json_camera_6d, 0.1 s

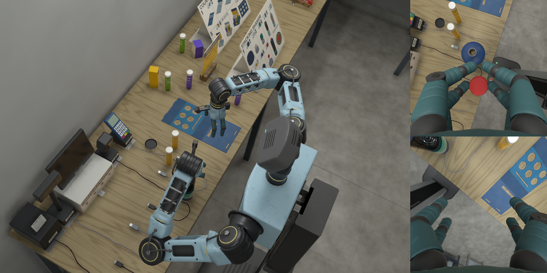R 37 -55 1752, -8 54 84, -25 -83 50, 92, tips 19 -54 131, 19 54 131, -19 55 131, -19 -55 131. L -50 117 1568, 0 13 99, 98 21 -3, 5, tips 19 11 129, 19 -10 128, -19 -21 131, -19 22 131. Base. Camera 1737, 7 -54 -84
{"right": {"position": [0.037, -0.055, 1.752], "rotation": [-0.965, 0.172, -0.200, -0.252, -0.827, 0.503], "gripper": 0.092, "thumb": [0.019, -0.054, 0.131], "index": [0.019, 0.054, 0.131], "middle": [-0.019, 0.055, 0.131], "ring": [-0.019, -0.055, 0.131]}, "left": {"position": [-0.050, 0.117, 1.568], "rotation": [0.209, -0.969, 0.130, 0.978, 0.208, -0.026], "gripper": 0.005, "thumb": [0.019, 0.011, 0.129], "index": [0.019, -0.010, 0.128], "middle": [-0.019, -0.021, 0.131], "ring": [-0.019, 0.022, 0.131]}, "base": [0.000, 0.000, 0.000]}

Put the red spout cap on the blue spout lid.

{"right": {"position": [0.036, -0.054, 1.752], "rotation": [-0.965, 0.172, -0.199, -0.252, -0.827, 0.503], "gripper": 0.092, "thumb": [0.019, -0.054, 0.131], "index": [0.019, 0.054, 0.131], "middle": [-0.019, 0.055, 0.131], "ring": [-0.019, -0.055, 0.131]}, "left": {"position": [-0.069, 0.129, 1.608], "rotation": [0.247, -0.962, 0.120, 0.969, 0.241, -0.059], "gripper": 0.004, "thumb": [0.019, 0.010, 0.129], "index": [0.019, -0.010, 0.128], "middle": [-0.019, -0.010, 0.128], "ring": [-0.019, 0.011, 0.128]}, "base": [0.000, 0.000, 0.000]}
